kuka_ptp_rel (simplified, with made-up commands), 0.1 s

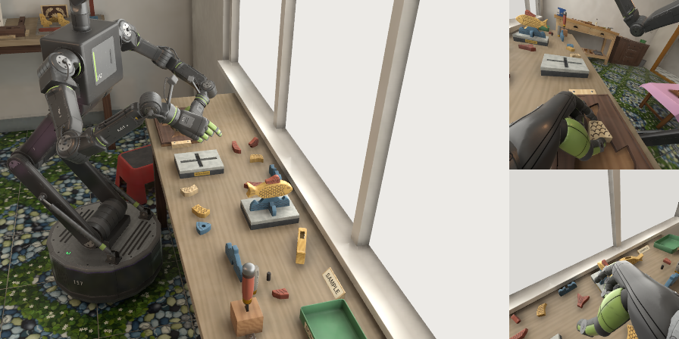R joints 45 44 -18 94 65 -68 51, 599 -248 279, 18 70 -69, 97 -25 0, 49, tips 15 3 124, 15 90 125, 6 44 74, -10 40 66, -21 39 60. L joints 22 53 -42 92 118 -73 -32, 310 178 34, -65 -43 -63, -53 85 -3, 20, tips 15 -23 124, 15 -69 126, 7 -45 63, -10 -43 55, -22 -42 51. Torso joints 376. Base. Camera 1110 -1694 1105, -20 82 -54, 96 26 4

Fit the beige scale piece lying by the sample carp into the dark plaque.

R: GRIP(48.4)
L: PTP_REL {A1 0.02, A2 0.09, A3 0.05, A4 0.17, A5 0.03, A6 0.01, A7 0.14}
L: GRIP(18.2)
L: SET_thumb({thumb_x 0.0, thumb_y 4.2, thumb_z 0.0})
L: SET_index({index_x -0.1, index_y -4.2, index_z 0.1})
